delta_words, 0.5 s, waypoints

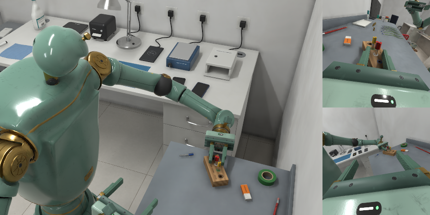R -69 773 594, 56 7 83, 83 5 -56, 110. L 204 929 860, -23 13 -96, -97 1 23, 34. Camera 1821, 0 62 78, 100 0 0

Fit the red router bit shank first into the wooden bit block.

R right 0 L right 3 up 6 away 15 tipaway 1 open 11
